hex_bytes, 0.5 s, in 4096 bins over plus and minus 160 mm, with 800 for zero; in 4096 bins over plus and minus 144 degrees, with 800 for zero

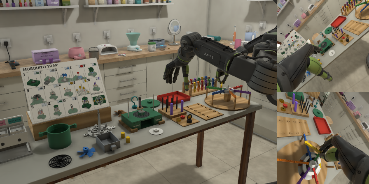R 549 509 1625, 1 100 -1, -96 1 27, 1, tips 15 39 125, 23 56 125, 6 55 126, -10 43 56, -22 42 51. L 170 335 1048, 1 100 0, 36 0 -93, 96, tips 15 12 123, 21 -106 124, 4 -106 125, -13 -107 122, -28 -104 102. Base. Camera 646, -1 33 94, 100 2 0

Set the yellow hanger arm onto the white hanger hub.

44175887A7FC7FD748FFF800800800800800800800800800800800800800800800800800800800800800000800800800800800800800800800800800800800800800800800800
